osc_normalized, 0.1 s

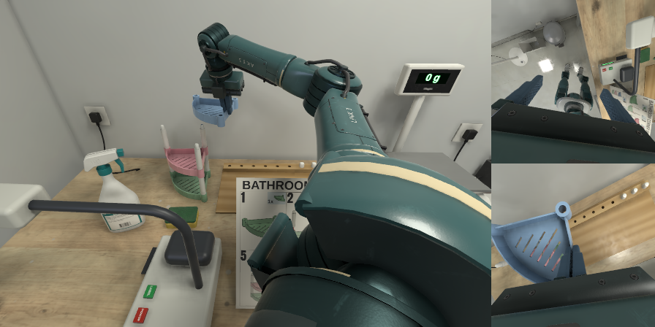R 473 -617 311, 11 -34 -93, -96 -30 0, 2. L 403 106 516, 0 0 -100, 0 -100 0, 110. Base. Head -58 34. Camera 75 -75 568, 43 -70 -57, -85 -52 0

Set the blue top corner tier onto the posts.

[0.110, 0.077, -0.010, 0.004, -0.008, 0.090, 1.00, 0.000, 0.000, 0.000, 0.000, 0.000, 0.000, -1.00, 0.000, 0.000, 0.000, 0.000, 0.000]
